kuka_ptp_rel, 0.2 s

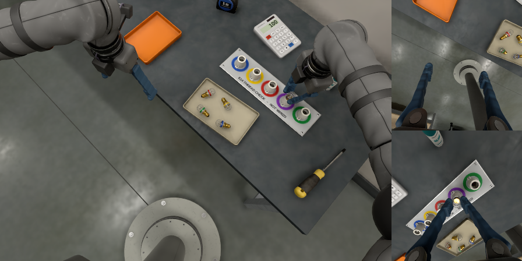R joints 84 11 -99 46 121 -94 114, 686 -117 860, 0 1 -100, -77 -64 0, 21. L joints 69 58 -66 114 126 -124 97, 469 292 953, 0 0 -100, 0 -100 0, 124. Camera 283 3 1531, 25 12 -96, 45 -89 0

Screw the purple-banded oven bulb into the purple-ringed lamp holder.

R: PTP_REL {A1 0.93, A2 -0.28, A3 -2.52, A4 0.09, A5 1.41, A6 1.28, A7 24.93}
R: GRIP(17.9)
